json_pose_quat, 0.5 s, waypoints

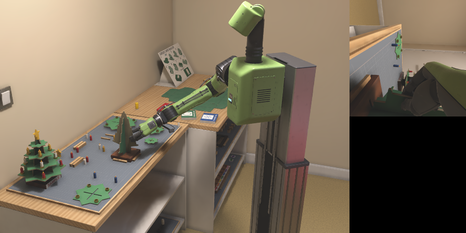R 475 -402 118, 74 -40 -54, 54 83 14, 0, tips 15 42 124, 24 53 125, 7 55 125, -10 43 56. Base. Camera 739 1328 949, -25 -89 -38, -96 27 -1
{"arm": {"position": [0.475, -0.402, 0.118], "rotation": [0.474, 0.284, 0.830, -0.077], "gripper": 0.000, "thumb": [0.015, 0.042, 0.124], "index": [0.024, 0.053, 0.125], "middle": [0.007, 0.055, 0.125], "ring": [-0.010, 0.043, 0.056]}, "base": [0.000, 0.000, 0.000]}

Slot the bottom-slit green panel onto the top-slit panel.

{"arm": {"position": [0.475, -0.402, 0.112], "rotation": [0.472, 0.282, 0.831, -0.077], "thumb": [0.023, 0.085, 0.096], "index": [0.017, 0.026, 0.109], "middle": [0.004, 0.032, 0.110]}, "base": [0.000, 0.000, -0.001]}
